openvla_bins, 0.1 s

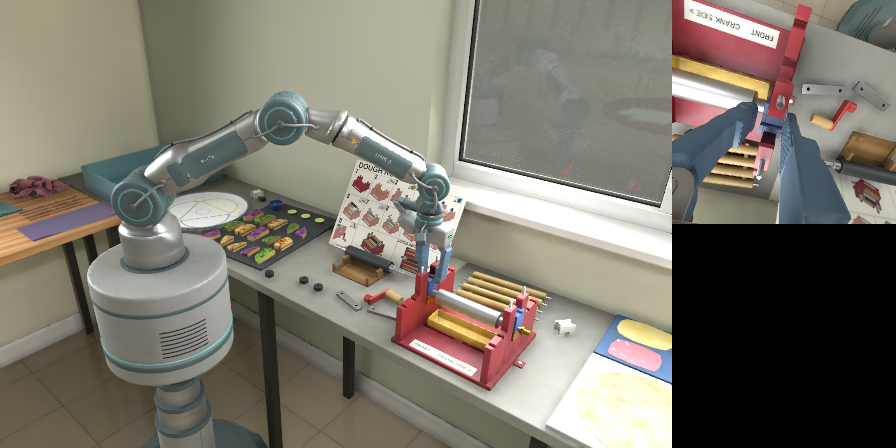R 226 126 1346, -1 90 44, -75 -29 59, 34. Base. Camera 838, 0 -90 -43

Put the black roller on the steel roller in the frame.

127 115 124 128 130 129 96 128 128 128
